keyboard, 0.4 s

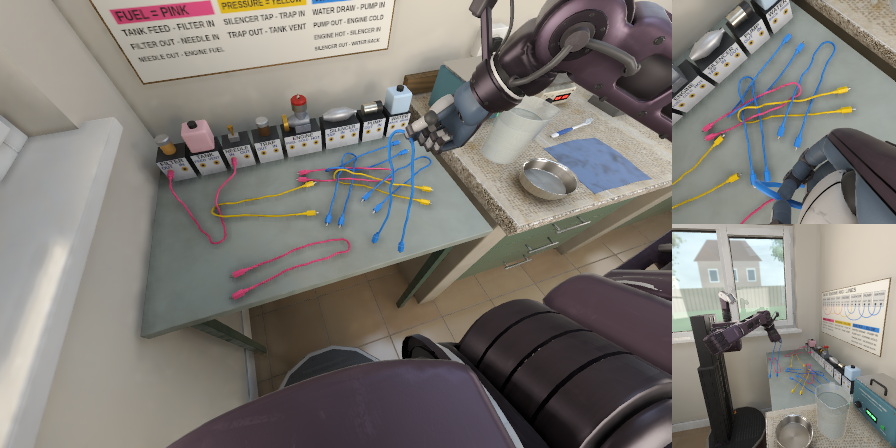R 106 242 322, -85 53 -10, 40 74 54, 0, tips 14 33 90, 16 46 91, 6 38 53, -8 36 46, -18 35 42. Base. Head -18 56. Camera 529, 0 83 56, 100 0 0

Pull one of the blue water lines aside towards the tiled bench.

> d54 f63 w14 k1 j1
